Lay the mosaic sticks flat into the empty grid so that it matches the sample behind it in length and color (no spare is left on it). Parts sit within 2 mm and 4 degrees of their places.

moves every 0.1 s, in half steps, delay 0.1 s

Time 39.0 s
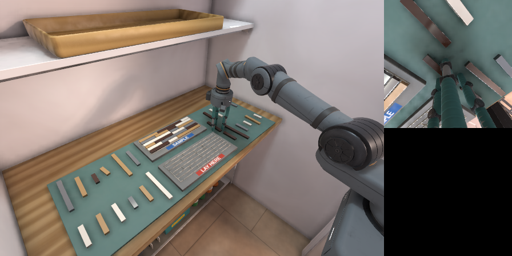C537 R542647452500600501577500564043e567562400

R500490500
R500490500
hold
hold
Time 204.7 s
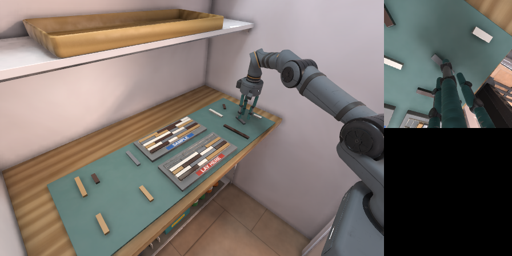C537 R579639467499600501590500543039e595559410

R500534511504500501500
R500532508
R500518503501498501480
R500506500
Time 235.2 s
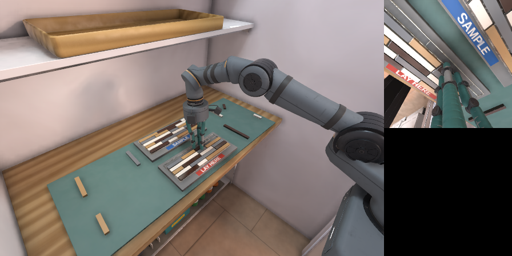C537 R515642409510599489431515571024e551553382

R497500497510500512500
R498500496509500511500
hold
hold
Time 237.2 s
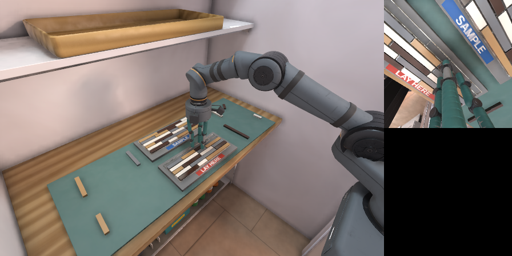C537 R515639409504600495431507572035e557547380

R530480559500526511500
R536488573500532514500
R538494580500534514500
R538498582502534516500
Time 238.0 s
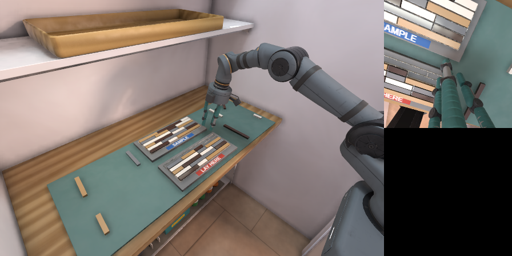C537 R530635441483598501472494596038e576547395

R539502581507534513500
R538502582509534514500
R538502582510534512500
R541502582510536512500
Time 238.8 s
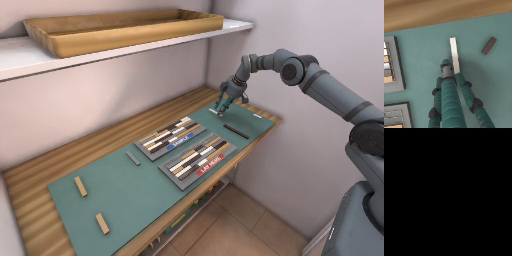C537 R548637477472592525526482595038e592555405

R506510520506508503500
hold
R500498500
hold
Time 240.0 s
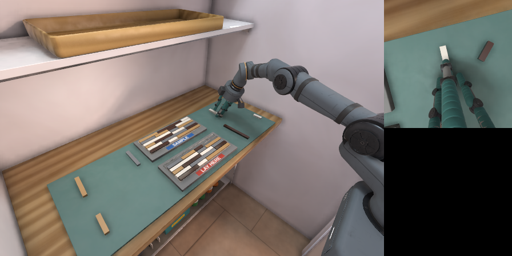C537 R547645483472592529532480593038e589565408

R500504497500500500476
R501502496
R504500498
R503500500
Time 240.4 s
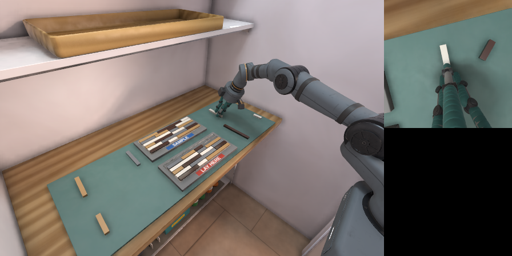C537 R547646482472591529532480593019e590564408

hold
R500500500500500500494
hold
R503500497
R511498488e518488492
R522494477
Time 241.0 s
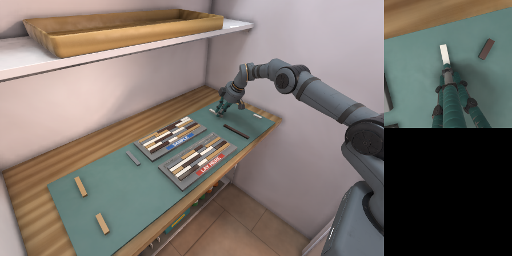C537 R548646481472591530532480593019e590564408

R536494465
R543498455
R544500451
R547500451
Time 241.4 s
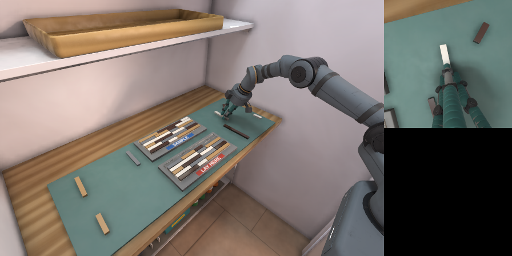C537 R556645473472591530532479592019e599556403

R547500453
R544500453
R537502461
R526504472499498499517
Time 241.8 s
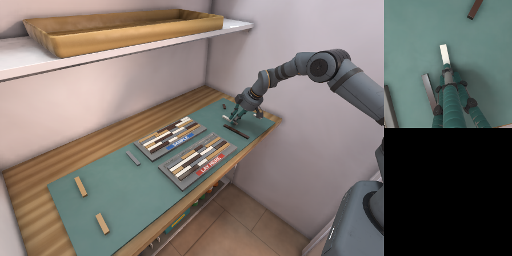C537 R566645463472591530532479592019e608548397

R511502488
R500498500
R497500503
R499498501
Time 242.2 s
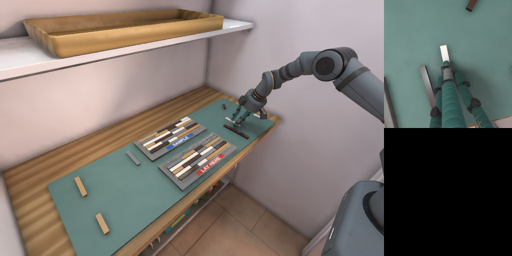C537 R568645461472591530531479593035e610546395

R500488500
R500478500499502501500
R500474500496506499500
R500474503493512493500
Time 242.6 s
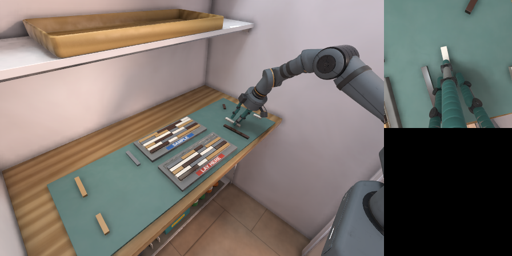C537 R568642461472592529533480592036e610544395

R500482503488520489503
R500490506484526485500
R502496507481528485500
R502500504481528488500
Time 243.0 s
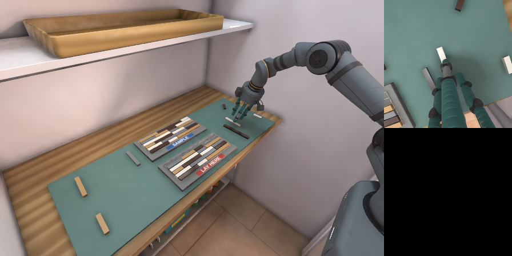C537 R568638462484596523545486588039e604541397

R502502504481528488500
R500502503481528488500
R499502504481528491500
R500502503480526492500
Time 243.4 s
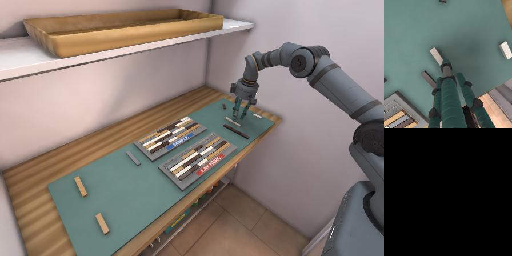C537 R568638462496599510563495578039e595547403

R500504503484520493500
R499506501490514496500
R500504500
hold
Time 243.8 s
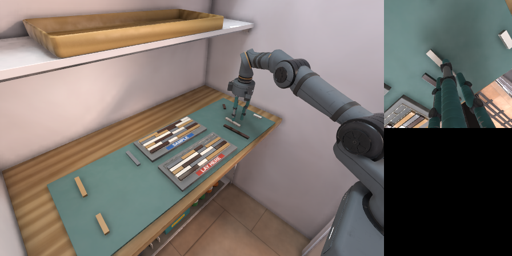C537 R568639463500600500573500569039e588559408

R500500500
hold
R499504501
R500520500500502500500
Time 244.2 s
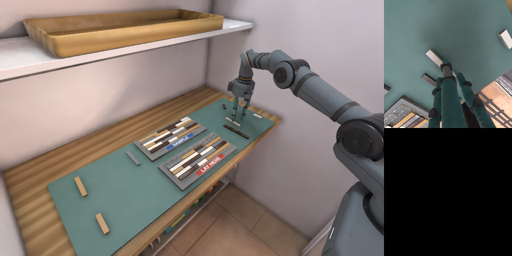C537 R568639463500600500573500569039e588559408

R500534500500504500500
R500530500
R499518501500502500480
R499508501
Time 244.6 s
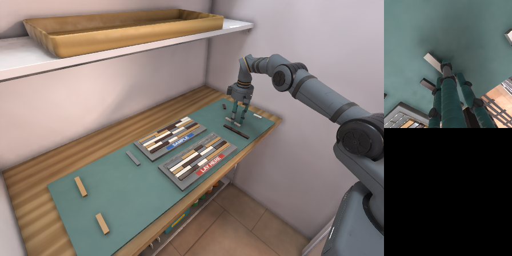C537 R568645463500600500574500567039e588562408

R499502499
R499500499
hold
hold
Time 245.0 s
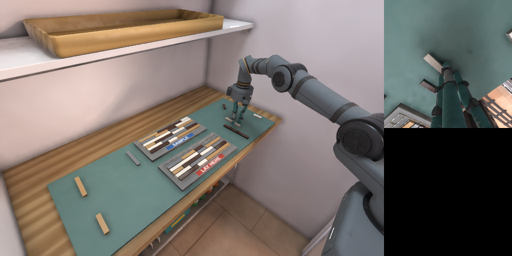C537 R568646463500600500574500567025e588563408

hold
hold
R500490500
R499478499500498500500
R493460493500492500500
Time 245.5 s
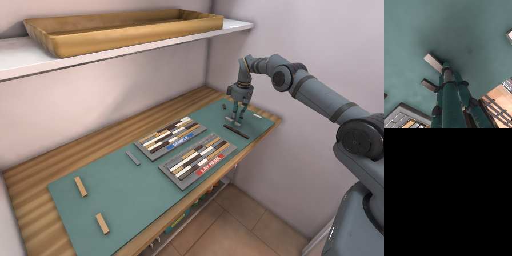C537 R568644463500600500574500567024e588562408

R485450486499484501500
R478460477496474502500
R474476470496466502500
R469488468496462502500
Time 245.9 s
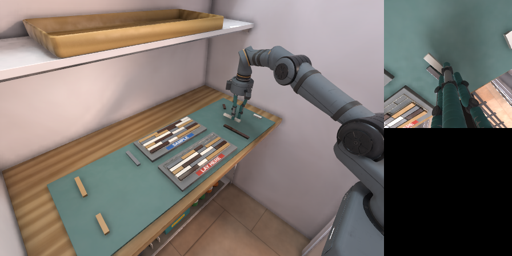C537 R564636459499600498563502578024e587555407

R469492468496462502500e487488488
R469496468496462502500e487492488
R472498468497462500500e487492488
R471498467497462500500
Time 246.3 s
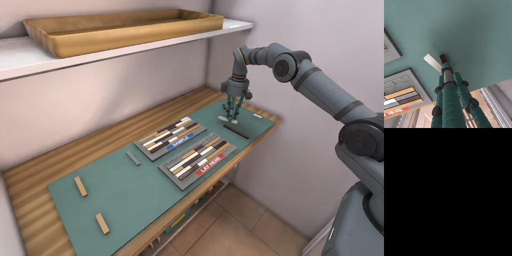C537 R557634452499600496537504593024e584551404

R471500467494462500500
R469500468494462500500
R469500471496464499500
R469500468497464500500
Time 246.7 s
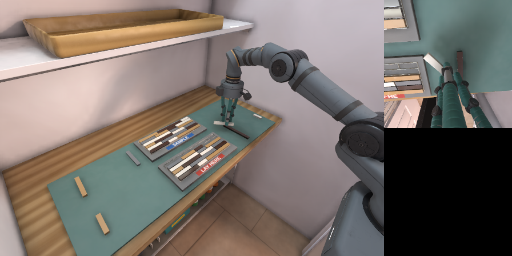C537 R551634445501600493509507599024e580550401

R471500467497462500500
R471500470496462499500
R469500468496462499500
R469502468496464499500
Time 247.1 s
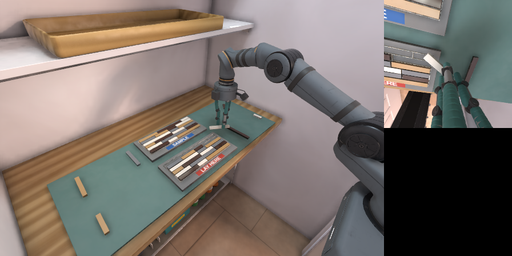C537 R544634438504600491480510597024e574549398

R471502470496464499500
R471502470497462497500
R471504470497462497500
R469506468497462497500
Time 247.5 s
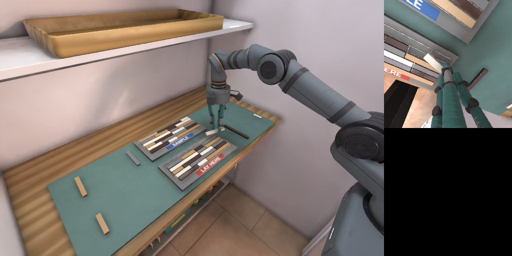C537 R537635431508599491453512587024e568549394

R471510470497464497500
R478514477499472499500
R484518485499482499500
R494512495500492500500
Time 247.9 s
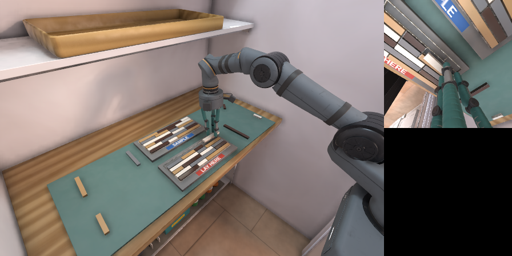C537 R532637425513599491433515573024e562550390

hold
hold
hold
R501506499
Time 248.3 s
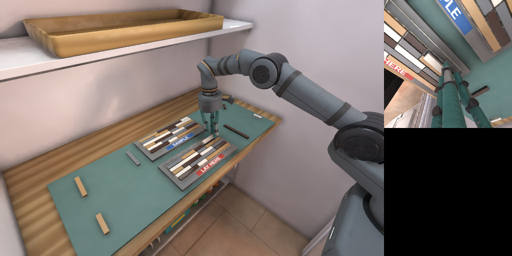C537 R531638425513599492432514572024e561551390

R504514498
R504516498499500501500
R503512497
R497508494
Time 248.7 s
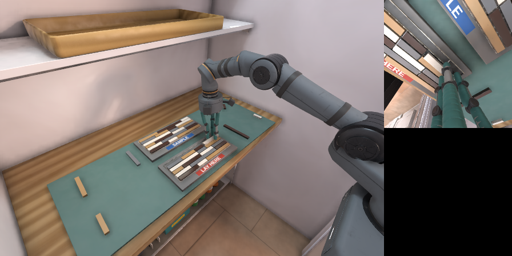C537 R532641425512599491432515571024e561551390

R493504493
R493502496496500502500
R497504500496500504500
R494502503
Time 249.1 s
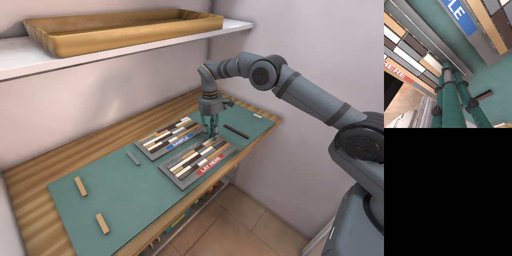C537 R531642424512599490432515571024e561552390

R496502504500500503500
R497502503504500507500e518490498
R501500499512500511500e536472488
R501500499510500510500
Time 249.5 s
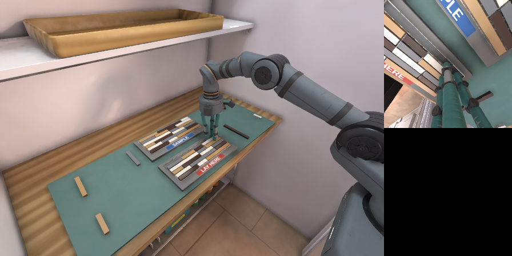C537 R531642425508599492431511572024e563552391

hold
hold
R499502501499500499511
hold
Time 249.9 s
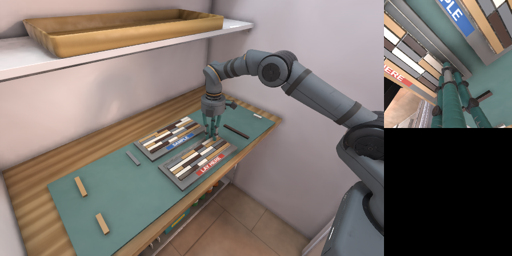C537 R531642424505600495431507572024e567549389

hold
hold
hold
R501496499
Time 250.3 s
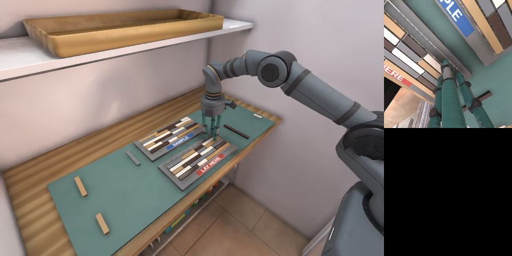C537 R531642425505600495431507572035e566549389

R500486500
R501484501
hold
hold
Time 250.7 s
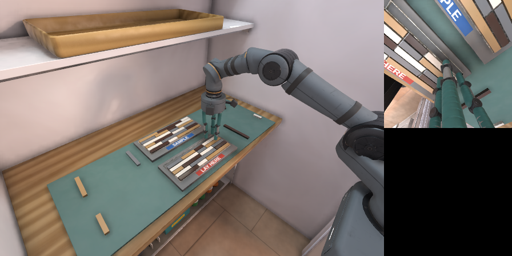C537 R531640425505600495431507572035e567547389

hold
R494498497499500501506
R480488486500504506500
R460478473500508508500
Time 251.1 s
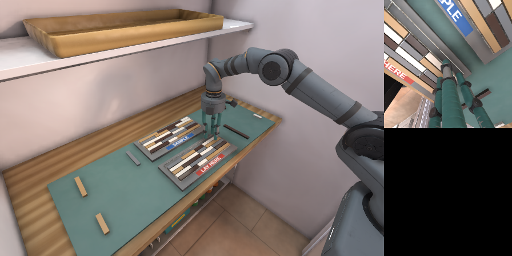C537 R530639424504600495431507572039e567547389

R432480455499514513500
R412488442499518516500
R405494438500520517500
R406496439501520520500
